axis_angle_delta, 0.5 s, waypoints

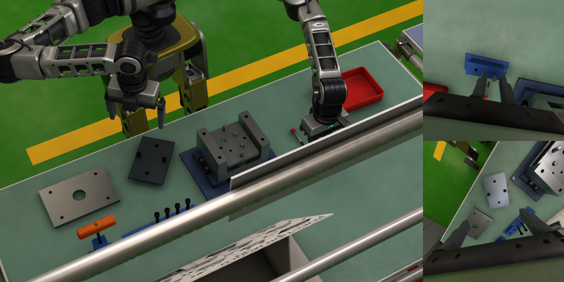R 378 -270 1141, 0 0 -100, 72 69 0, 110. L 611 127 1004, 0 0 -100, -11 -99 0, 27. Base. Camera 1295 -699 2374, -49 35 -80, 56 83 2

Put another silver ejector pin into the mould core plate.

right position: 0.0 0.0 0.0
left position: 0.0 0.0 0.0; rotation: -0.43 -0.69 -0.58 0.1; gripper: 0.0
